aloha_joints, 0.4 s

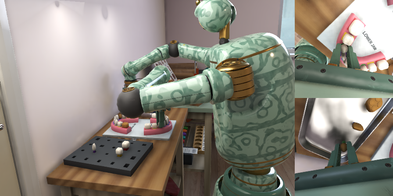R joints 121 35 -122 84 129 -83 37, 603 -239 41, 1 0 -100, -49 87 -1, 16. L joints 95 19 -85 121 121 -118 -3, 393 23 52, 2 -2 -100, 59 -81 3, 16. Torso joints 187. Base. Camera 191 987 432, 25 -93 -26, -97 -24 -5
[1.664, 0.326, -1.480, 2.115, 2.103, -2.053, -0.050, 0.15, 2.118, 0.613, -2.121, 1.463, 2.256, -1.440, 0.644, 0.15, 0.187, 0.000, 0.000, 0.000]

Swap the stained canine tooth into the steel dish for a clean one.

[1.665, 0.327, -1.480, 2.113, 2.110, -2.050, -0.053, 0.26, 2.120, 0.614, -2.121, 1.466, 2.255, -1.440, 0.646, 0.26, 0.187, 0.000, 0.000, 0.000]
